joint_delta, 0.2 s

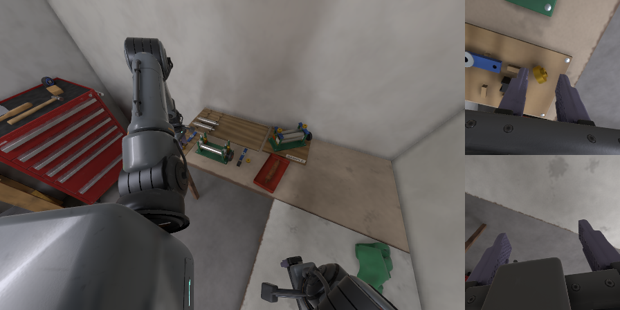R joints 135 0 -119 122 -43 24 -149, 320 24 243, 0 0 -100, 0 -100 0, 94. L joints 10 114 -108 90 7 23 -120, -38 736 53, 0 0 -100, -43 -90 0, 39. Torso joints 645. Base. Head 82 52. Camera 171 74 755, 9 61 -79, 99 -14 0

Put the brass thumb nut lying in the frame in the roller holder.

R501500501500500501500500 L565511479502449502728500 B500500500 E499500
